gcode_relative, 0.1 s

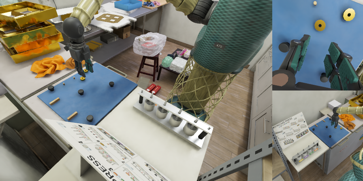R 809 -496 97, -1 0 -100, -100 -9 1, 42. Camera 1092 81 567, -56 -42 -72, -65 76 7

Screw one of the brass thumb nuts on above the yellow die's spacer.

G91 G1 X2.3 Y-11.4 Z-6.9
